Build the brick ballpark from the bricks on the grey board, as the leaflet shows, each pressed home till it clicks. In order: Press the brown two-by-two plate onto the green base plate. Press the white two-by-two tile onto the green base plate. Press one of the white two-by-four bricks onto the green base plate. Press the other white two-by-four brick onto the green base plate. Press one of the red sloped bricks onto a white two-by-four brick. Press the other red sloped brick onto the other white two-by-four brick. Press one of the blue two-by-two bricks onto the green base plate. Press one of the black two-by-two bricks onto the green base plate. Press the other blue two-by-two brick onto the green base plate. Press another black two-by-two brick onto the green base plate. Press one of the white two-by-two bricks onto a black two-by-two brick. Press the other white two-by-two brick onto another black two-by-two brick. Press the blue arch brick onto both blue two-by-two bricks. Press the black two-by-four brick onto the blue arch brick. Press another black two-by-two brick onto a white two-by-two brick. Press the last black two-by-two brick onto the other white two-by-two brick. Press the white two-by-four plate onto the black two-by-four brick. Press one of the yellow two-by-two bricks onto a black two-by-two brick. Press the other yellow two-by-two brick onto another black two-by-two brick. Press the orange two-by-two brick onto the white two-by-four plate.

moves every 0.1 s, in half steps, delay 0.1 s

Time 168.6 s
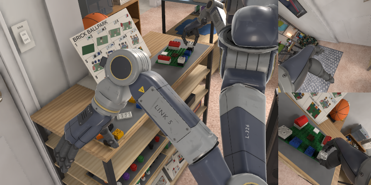C537 R553672585500600500409500542026t516524624i523566625m506565625r489543556l478542551e584645505 L455613349499600500595500530096t515512623i521394624m504394625r487393622l472396602e525604307

R502506498
R502506498
R502506500
R502506500
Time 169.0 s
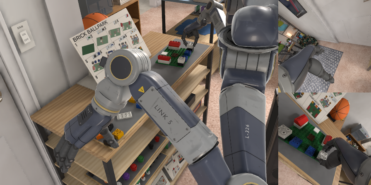C537 R553673585500600500409500542026t516524624i523566625m506565625r489543556l478542551e584645504 L455613349499600500595500530096t515512623i521394624m504394625r487393622l472396602e525604307

hold
R502504500
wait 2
R502508500
R502514500
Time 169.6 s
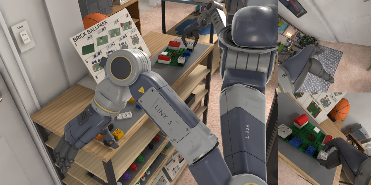C537 R553674585500600501409499542026t516524624i523565625m506565625r489543556l478542551e584645504 L455613349499600500595500530096t515512623i521394624m504394625r487393622l472396602e525604307

R502520500
R502524500
R502522500
R502520500m499489496
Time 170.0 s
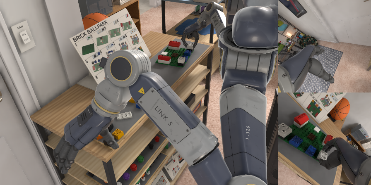C537 R552675585499600501409499542026t516524624i523565625m506565625r489543556l478542551e584646504 L455613348499600500595500530096t515512623i521394624m504394625r487393622l472396602e525604307

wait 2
R502510500t501513498i499495499m500494499
R502500500t500501500i500500501m501500500
Rt500498500i500501500m500501500
R502502500t500498500i500502500m500502500
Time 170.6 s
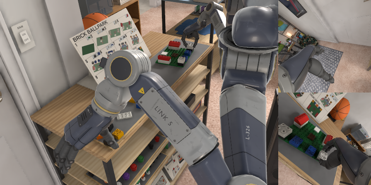C537 R552675585500600501409499542028t515523624i523566625m506565625r489543556l478542551e584646504 L455613348500600500595500530096t515512623i521394624m504394625r487393622l472396602e525604307

Rt500497500i500504500m500504500
Rt500493500i500509500m500510500r500499502l500499501
Rt500499500i500504500m500505500r501497503l501497503
R502482500t500493500i500509500m500509500r500498506l500499503
